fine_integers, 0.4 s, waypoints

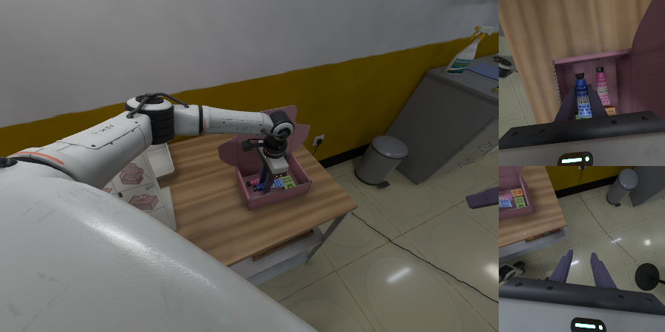R 530 -248 1053, 34 6 -94, 44 -89 10, 44. L 507 205 800, -8 7 -99, 64 77 0, 27. Base. Head 32 49. Camera 137 41 1362, 56 35 -75, 52 -85 0
53027,-24818,105343,29870,7159,5373,4441,50721,20452,79957,-10273,-28606,-517,2745,0,0,0,5506,8486

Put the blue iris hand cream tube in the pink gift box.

53072,-24691,105336,29904,7159,5445,4441,50721,20452,75957,-10309,-28664,-529,4246,-5,1,10,5490,8484
